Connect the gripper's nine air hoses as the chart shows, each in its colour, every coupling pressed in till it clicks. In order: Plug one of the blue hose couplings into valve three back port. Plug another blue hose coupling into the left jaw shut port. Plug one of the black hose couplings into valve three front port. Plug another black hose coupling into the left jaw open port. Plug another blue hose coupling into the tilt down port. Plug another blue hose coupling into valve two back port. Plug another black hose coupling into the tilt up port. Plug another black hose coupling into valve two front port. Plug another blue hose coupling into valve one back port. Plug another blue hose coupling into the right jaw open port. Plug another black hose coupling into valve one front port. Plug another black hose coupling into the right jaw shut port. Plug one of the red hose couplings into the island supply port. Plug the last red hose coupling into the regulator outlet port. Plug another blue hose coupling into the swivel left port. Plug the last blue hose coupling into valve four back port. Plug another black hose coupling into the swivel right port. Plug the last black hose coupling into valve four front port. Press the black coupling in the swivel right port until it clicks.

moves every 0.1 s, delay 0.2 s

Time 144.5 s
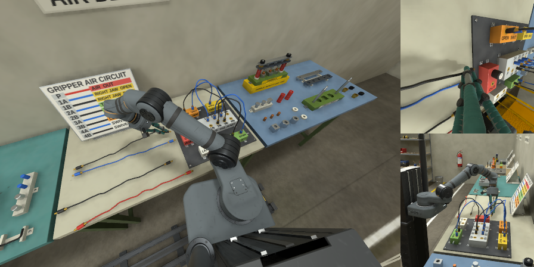C555 R448662365541588525540459582012e468575327 E487555

R508485517506513523500
R509485517506514523500e554484498
R512484516506514523500
R516483516506514524500
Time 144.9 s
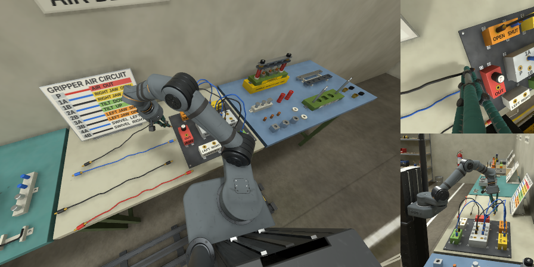C555 R451656373515595528568470567012e490565329 E487555

R524482514506514523500
R532481512506514522500
R542481507504512519500
R550483502502509514500
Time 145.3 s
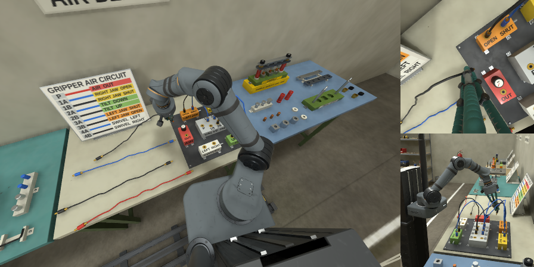C555 R459649379489592538588491547012e514558325 E487555

R553487497501506508500
R554491493500504503500
R553494490499502499500
R554495489498501497500
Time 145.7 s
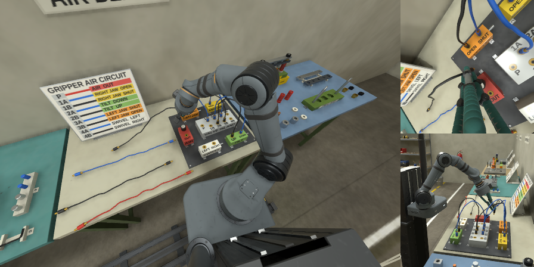C555 R476643381476586545593508535012e537551315 E487555

R554495488497501496500
R553496488497501497500
R547499490498502499500
R539502492499503502500
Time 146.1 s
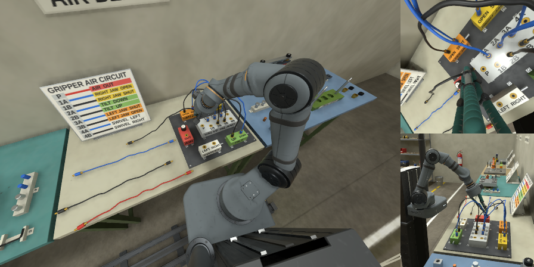C555 R502639375478587545594508532011e552545306 E487555

R526508496501507507500
R514514499503510512500
R505517501505511515500
R501517502505511516500
